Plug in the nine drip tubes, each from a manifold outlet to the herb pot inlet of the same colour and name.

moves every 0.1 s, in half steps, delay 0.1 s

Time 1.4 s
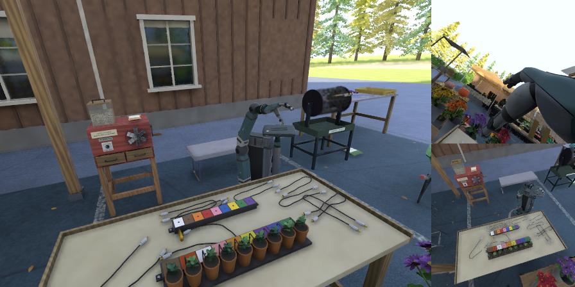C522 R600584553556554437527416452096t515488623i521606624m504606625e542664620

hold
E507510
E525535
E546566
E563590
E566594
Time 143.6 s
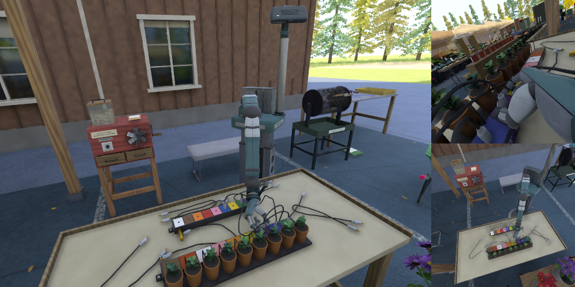C522 R542668420550547427418500443002t517533607i519556610m507545562e543572522

Ri506476481
hold
R497506504t503522486
R497506504502500500500
R500508502507498505500
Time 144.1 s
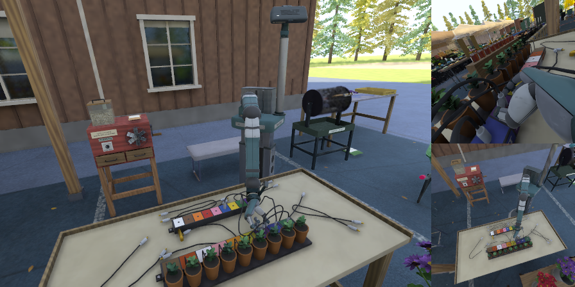C522 R542669420550547427418500443002t518534607i519556610m507545562e543573522

R500508502513496508500
R502510502
R501512504506498503500
R501518506
R501524508
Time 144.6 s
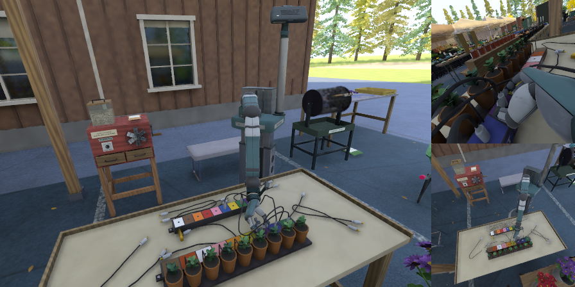C522 R542670419549552431419499442002t518534607i518556610m507545562e543572522

R501528510
R501526508
R503528510
hold
R501516508
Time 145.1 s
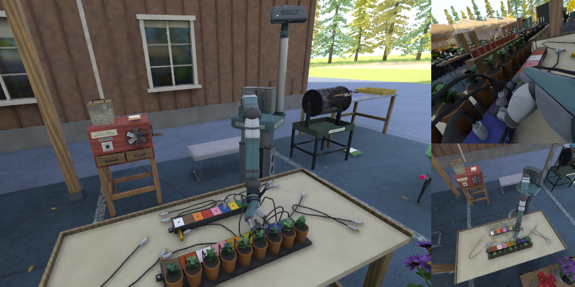C522 R542672419549552430419499442001t520535606i519556610m507545562e543574522

R499504508
R499502508
R499502508
hold
hold
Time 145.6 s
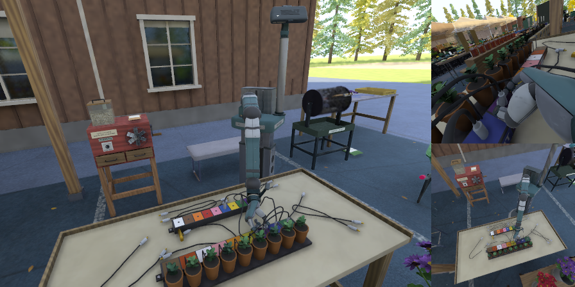C522 R542672419549553431419500441001t520535605i518556610m507545562e543573522

hold
R499502506t500511494i503486491
R497498508t501500500i500499500
R491490519500502500500t500498500i500502500
R484476530500504500500t500495500i500503499
R474448541500504500500t498490500i499511497m500499503
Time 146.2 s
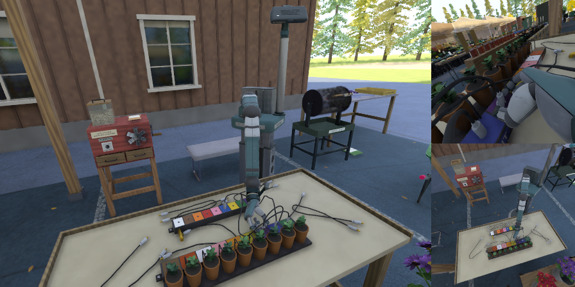C522 R541671422549553431418500442003t520534606i518559611m507545562e543571522

R474420547502504502500t497484502i498519497m500499507
R488398547503500506500t497489502i498515498m500499509
R506390543506494513500t498493500m500499507
R533406543509484523500m500500505
R555432544512476532500
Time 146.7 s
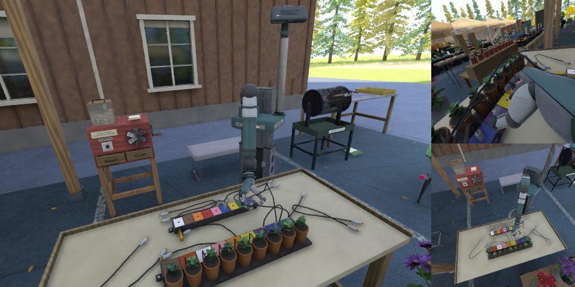C522 R538648433546558433419496441026t516519607i516576608m507543572e541546526

R568462549515468536500
R577482555515464540500i500499500m500500501
R581492557515462542500
R581496557515460542500
R583498558513458542500
